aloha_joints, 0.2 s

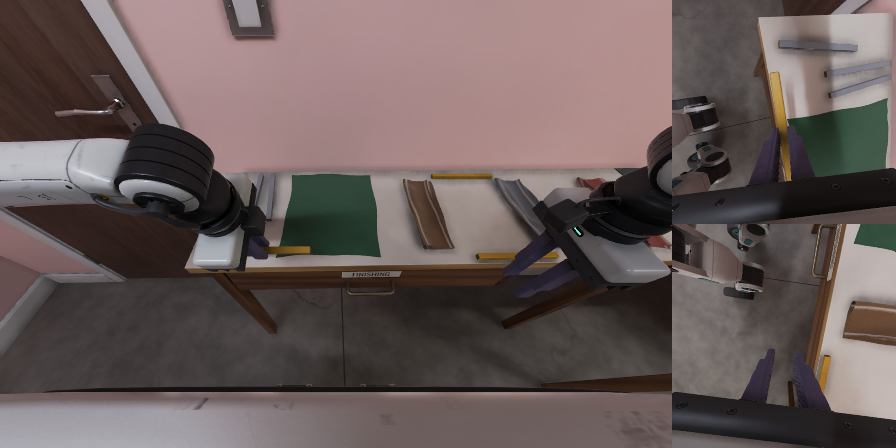R joints 96 83 -92 134 94 -93 -39, 309 -323 898, 0 0 -100, 100 1 0, 30. L joints 90 45 -88 135 -104 92 -1, 375 147 898, 28 0 -96, 96 0 28, 13. Torso joints 310. Base. Head 0 52. Camera 142 0 1273, 62 0 -79, 0 -100 0
[1.569, 0.788, -1.527, 2.352, -1.823, 1.598, -0.012, 0.10, 1.677, 1.443, -1.600, 2.343, 1.634, -1.615, -0.675, 0.23, 0.310, 0.000, 0.000, 0.000, 0.000, 0.908]

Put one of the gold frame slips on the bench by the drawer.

[1.569, 0.788, -1.527, 2.349, -1.820, 1.597, -0.014, 0.08, 1.677, 1.443, -1.600, 2.342, 1.635, -1.616, -0.676, 0.23, 0.310, 0.047, 0.000, 0.000, 0.000, 0.909]
